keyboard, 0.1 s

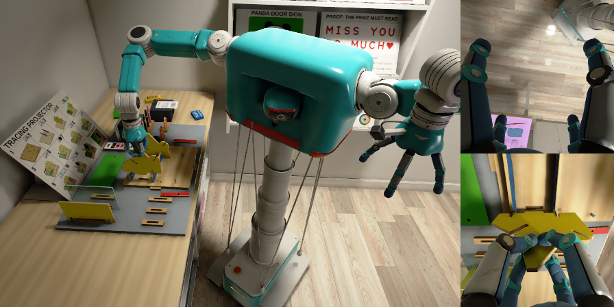R -332 692 837, 0 100 -1, 67 -1 -74, 5, tips 0 -8 122, 10 0 122, 0 10 122, -10 0 122. L 361 398 433, 0 100 0, -78 0 62, 126, tips 0 73 123, 73 0 123, 0 -73 123, -73 0 123. Base. Camera 862, 1 63 77, 100 -2 0

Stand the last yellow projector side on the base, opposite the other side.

R> f2 x5
